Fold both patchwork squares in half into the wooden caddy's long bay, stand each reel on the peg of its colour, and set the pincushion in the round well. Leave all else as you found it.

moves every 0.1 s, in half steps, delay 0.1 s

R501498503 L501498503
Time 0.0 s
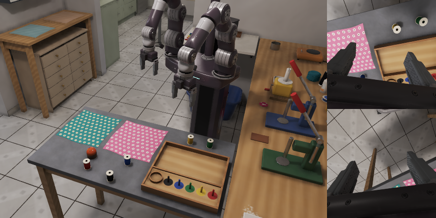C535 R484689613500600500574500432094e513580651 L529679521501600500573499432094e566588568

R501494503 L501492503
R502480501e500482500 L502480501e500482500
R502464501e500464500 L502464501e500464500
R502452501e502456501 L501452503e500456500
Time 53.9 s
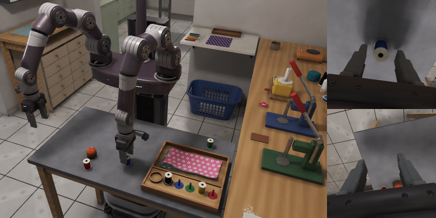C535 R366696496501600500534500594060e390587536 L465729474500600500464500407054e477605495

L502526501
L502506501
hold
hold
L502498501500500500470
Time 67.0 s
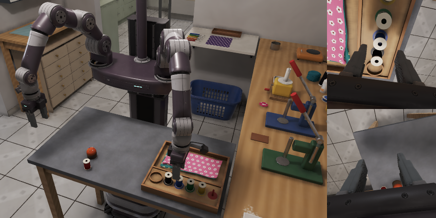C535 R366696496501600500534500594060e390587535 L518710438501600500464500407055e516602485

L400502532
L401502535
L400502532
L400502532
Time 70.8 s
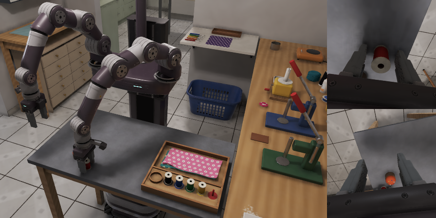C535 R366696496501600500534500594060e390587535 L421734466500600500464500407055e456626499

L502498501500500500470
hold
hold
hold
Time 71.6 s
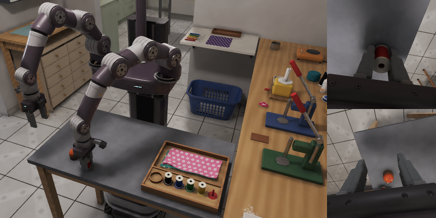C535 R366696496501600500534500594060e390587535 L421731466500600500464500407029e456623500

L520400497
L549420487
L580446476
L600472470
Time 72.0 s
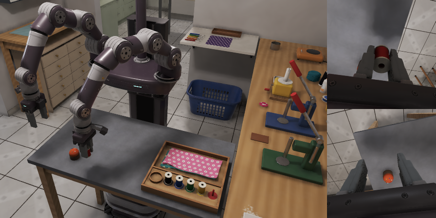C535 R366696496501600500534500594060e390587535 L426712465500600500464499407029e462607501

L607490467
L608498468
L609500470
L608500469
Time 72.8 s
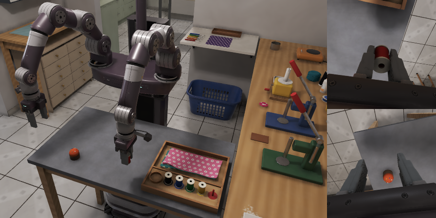C535 R366696496501600500534500594060e390587535 L471709451499600500464500407029e488598492

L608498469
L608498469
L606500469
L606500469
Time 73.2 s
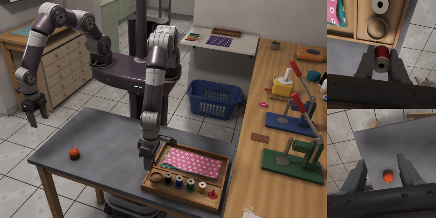C535 R366696496501600500534500594060e390587535 L495709444499600501464500407029e502599488

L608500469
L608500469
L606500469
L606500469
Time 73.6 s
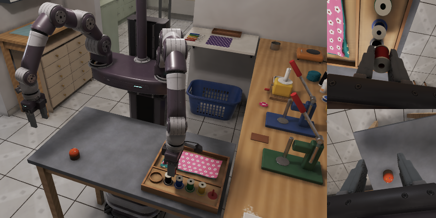C535 R366696496501600500534500594060e390587535 L518709437499600501464500407029e515602485

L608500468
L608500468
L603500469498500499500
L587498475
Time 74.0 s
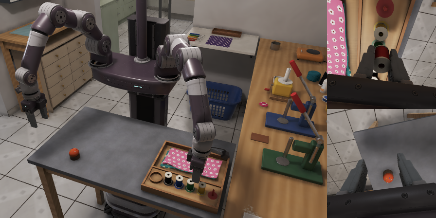C535 R366696496501600500534500594060e390587535 L541709430499600501465501406029e528609482

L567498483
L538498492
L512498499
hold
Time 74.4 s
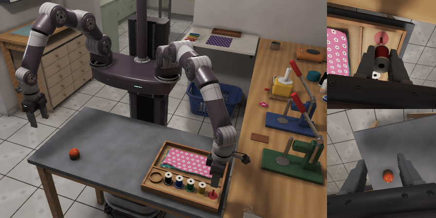C535 R366696496500600500534500594060e390587535 L556709425499600501465500406029e536617481

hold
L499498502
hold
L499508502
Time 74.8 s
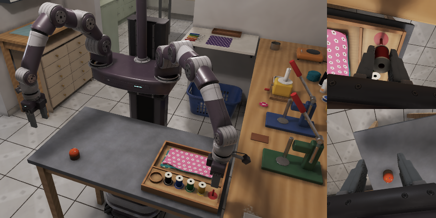C535 R366696496501600500534500594060e390587535 L556709425500600500465500406029e536617481

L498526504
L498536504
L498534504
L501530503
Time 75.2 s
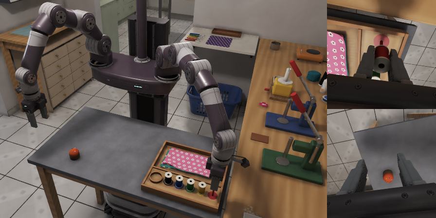C535 R366696496501600500534500594060e390587535 L556715425500600501465500406029e536621480

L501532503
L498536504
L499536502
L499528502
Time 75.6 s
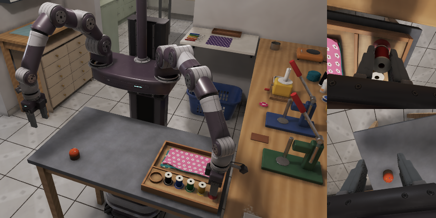C535 R366696496501600500534500594060e390587535 L556723425500600501465500407028e537627479

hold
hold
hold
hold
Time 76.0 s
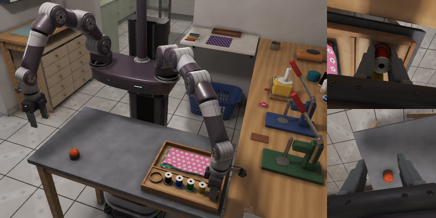C535 R366696496500600500534500594060e390587535 L556726425500600500465500407028e537630479

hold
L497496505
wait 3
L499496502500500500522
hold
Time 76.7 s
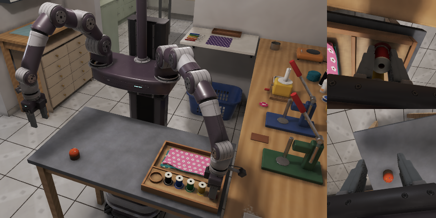C535 R366696496500600500534500594060e390587535 L556726425500600500465500407028e537630479

hold
L498498504
L498480504
L499446502
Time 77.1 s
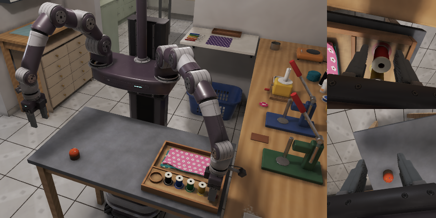C535 R366696496501600500534500594060e390587535 L556726425500600500465500407050e537630479

L485424508
L460422522
L433444535500500500522
L411474542
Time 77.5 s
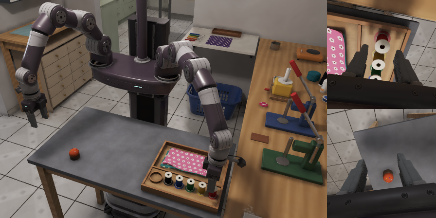C535 R366696496500600500534500594060e390587535 L552713427500600500465500407050e534616481

L402494547
L399500548
L399502548
L399502549
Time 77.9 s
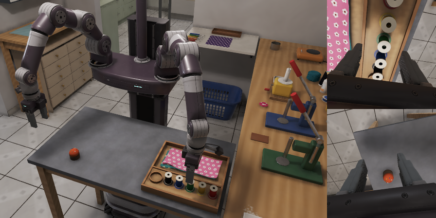C535 R366696496501600500534500594060e390587535 L531710436500600499465499406072e523604485

L399502549
L400502550
L401500548
L399500548
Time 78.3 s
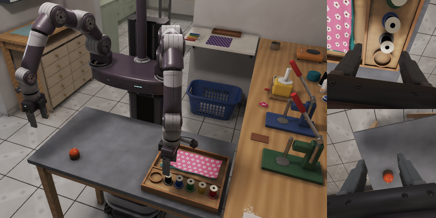C535 R366696496501600500534500594060e390587535 L509711446500600499465500407072e510598489

L399502549
L401502548
L401502548
L399502548
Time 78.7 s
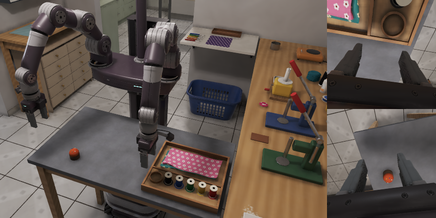C535 R366696496501600500534500594060e390587535 L487711456500600499464500407072e496595493

L401504548
L401504548
L401502548502500501500
L401502548
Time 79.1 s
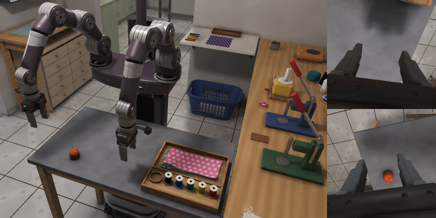C535 R366696496501600500534500594060e390587535 L468712465500600499465499406072e482595499

L399502548
L399502548
L401502548
L401502548
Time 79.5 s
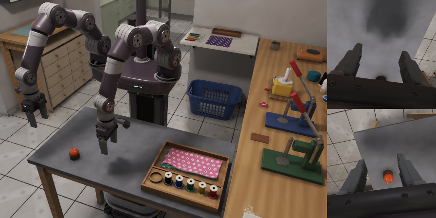C535 R366696496501600500534500594060e390587535 L443712476501600500465500406072e469597505

L410502544
L428502535
L452500523
L480500512
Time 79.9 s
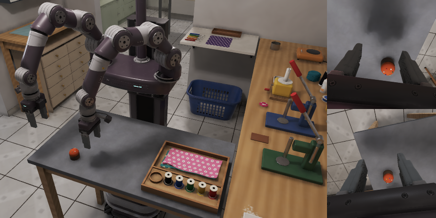C535 R366696496501600500534500594060e390587535 L424713485501600500465500406072e458601512

hold
hold
hold
hold
